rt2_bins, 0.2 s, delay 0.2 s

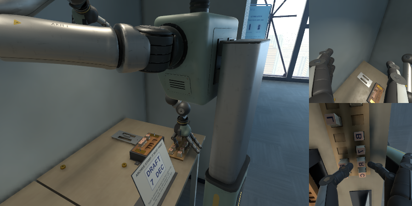R 169 -122 831, 0 0 -100, -98 -20 1, 35, tips 0 -27 145, 23 101 131, 0 25 147, -23 99 132. L 491 137 1458, 67 -60 -43, -67 -74 -1, 126, tips 0 76 145, 23 -74 147, 0 -74 147, -23 -74 147. Base. Camera -237 598 1423, 59 -71 -37, -77 -63 -3

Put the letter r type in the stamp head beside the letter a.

0 128 128 125 128 128 128 219 128 128 128 128 128 128 128 125 128 128 128 128 128 128 128 128 128 128 0 128 128 128 128 128 128 128 128 128 128 128 128 128 128 128
